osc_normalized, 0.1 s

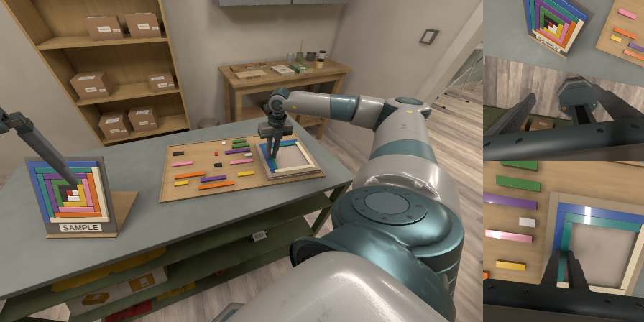R 487 -534 904, 0 0 -100, -48 -88 0, 17. L 494 123 1183, 0 0 -100, 0 -100 0, 128. Base. Head -40 44. Camera 118 -55 1440, 55 -46 -69, -64 -77 0

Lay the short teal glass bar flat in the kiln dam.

[0.000, 0.000, 0.000, 0.005, -0.001, 0.001, 0.51, 0.000, 0.000, 0.000, 0.000, 0.000, 0.000, -1.00, 0.000, 0.000, 0.000, 0.000, 0.000]
